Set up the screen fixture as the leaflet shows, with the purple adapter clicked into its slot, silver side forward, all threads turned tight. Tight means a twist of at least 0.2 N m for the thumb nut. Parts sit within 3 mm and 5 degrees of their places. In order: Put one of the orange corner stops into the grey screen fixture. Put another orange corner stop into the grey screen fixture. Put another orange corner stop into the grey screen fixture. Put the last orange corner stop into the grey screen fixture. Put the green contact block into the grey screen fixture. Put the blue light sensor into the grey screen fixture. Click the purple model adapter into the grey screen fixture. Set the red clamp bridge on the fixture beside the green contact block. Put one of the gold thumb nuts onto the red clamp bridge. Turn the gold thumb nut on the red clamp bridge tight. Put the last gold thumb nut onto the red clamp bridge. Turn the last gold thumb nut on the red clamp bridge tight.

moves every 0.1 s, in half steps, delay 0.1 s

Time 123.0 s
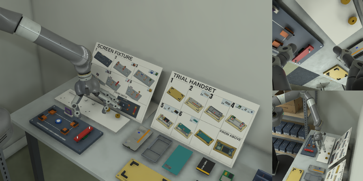C535 R471717509517598488598484507087t500436676i530625657m500547676r470624657e375604497

R529510554518564503500t500510500m500488486e541540512
R529514552515564505500t500510500m500489490
R529516552513564505500t500511496m500497496
R529516552513562505500t500512490m500498499
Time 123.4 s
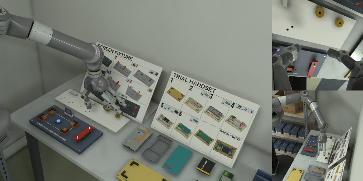C535 R477720521509599493589489457060t500448676i530625657m500531661r470624657e385613499

R525518549513560506500t500512485m500498500
R524520545511554506500t500512486
R521522539507546505500t500510491
R517522532506538503500t500502501i500499501m500497499
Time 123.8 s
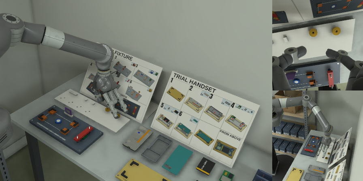C535 R482724532503600497563496422042t500465660i530625657m500529660r470624657e395621500

R512522523506528503500i500496504m500492497r500495504e521534498
R507520516504518503500t500498500i500501500m500500499r500500499e515526497
R505514507502508500500t500501497i500501499m500502501e508516499
R502508502502502500500t500502497r500503497e502504498
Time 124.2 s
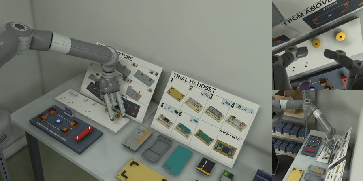C535 R485728536500600499546499411037t500465660i530624657m500526659r470622659e400626499

Rt500503498m500502501r500502499
Rt500503499i500504496r500500501
Rt500502500i500503497r500500501
hold
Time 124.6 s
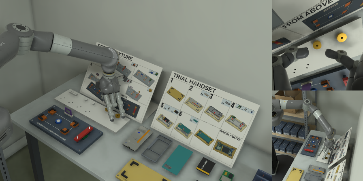C535 R485729536500600500546500411037t500468658i530621660m500528660r470625657e400626499

hold
Ri500503497
R502504500
R500510500i500503497
